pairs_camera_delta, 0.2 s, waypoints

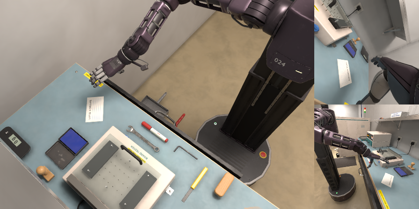R -201 -105 1014, -40 37 84, -71 46 -53, 81, tips 12 -31 89, 18 110 90, 3 111 91, -11 111 88, -26 104 71. Camera 1867, -2 -49 -87

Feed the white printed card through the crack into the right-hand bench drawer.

position x=+1 y=-9 z=+6 rotation rx=-1.4 ry=+5.8 rz=+3.6 thumb thumb_x=+0 thumb_y=+0 thumb_z=+0 middle middle_x=+0 middle_y=+0 middle_z=+0 ring ring_x=+0 ring_y=+0 ring_z=+0 little little_x=-1 little_y=+2 little_z=-2
